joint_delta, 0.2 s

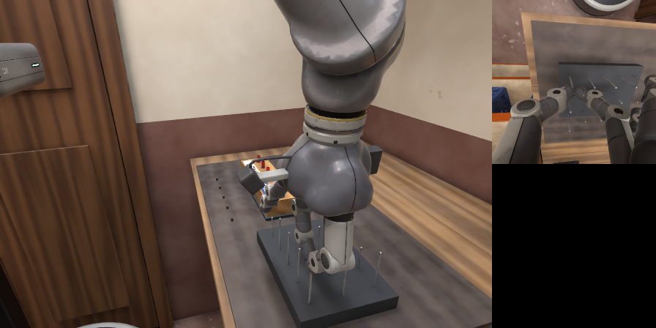R joints 38 56 6 88 -11 46 -137, 562 -307 129, 0 12 -99, 2 99 12, 0, tips 0 -12 176, 30 112 167, 0 10 178, -30 110 169. Torso joints 924. Camera 399 -584 397, 24 89 -40, 96 -27 -3

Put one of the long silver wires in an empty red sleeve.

R497452503519491535499501t500506498i500492505m500490496r500496503
